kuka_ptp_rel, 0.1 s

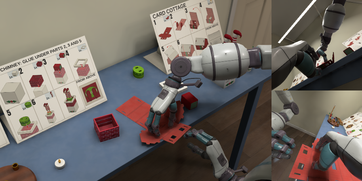R joints 99 38 -88 89 113 -58 -48, 681 -33 24, -20 5 -98, 0 100 5, 55, tips 18 21 152, 30 97 155, 6 95 154. L joints 54 20 -89 103 -88 -98 93, 568 -74 18, 97 16 -20, -19 -5 -98, 36, tips 22 -30 153, 30 -86 154, 6 -86 154. Torso joints 433. Base. Camera -2 645 1021, 60 -47 -64, -61 -79 0

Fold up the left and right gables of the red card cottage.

R: GRIP(58.6)
L: PTP_REL {A1 0.58, A2 -0.24, A3 0.17, A4 -1.24, A5 0.15, A6 0.15, A7 0.70}
L: GRIP(27.6)
L: SET_thumb({thumb_x 0.1, thumb_y -0.9, thumb_z 0.0})
L: SET_middle({middle_x 0.0, middle_y 1.0, middle_z 0.0})
